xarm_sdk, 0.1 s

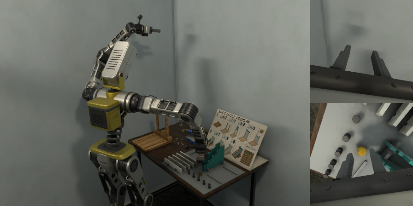R 188 -506 54, 0 0 -100, 92 39 0, 37. L 538 -8 848, 90 -39 -17, -39 -92 0, 48. Base. Camera -1162 -1115 1018, 78 53 -33, 55 -84 -6
right.set_servo_cartesian([187.7, -505.6, 54.1, 179.8, 0.0, 112.8])
right.set_gripper_position(289)
left.set_servo_cartesian([538.4, -7.8, 848.3, 179.7, -80.0, -22.9])
left.set_gripper_position(374)
base.move(0.0, 0.0, 0.0)

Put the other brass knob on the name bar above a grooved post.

right.set_servo_cartesian([189.0, -505.9, 47.1, 179.8, 0.0, 112.7])
left.set_servo_cartesian([538.5, -8.0, 848.2, 179.9, -80.0, -23.2])
base.move(-0.1, 0.0, 0.0)
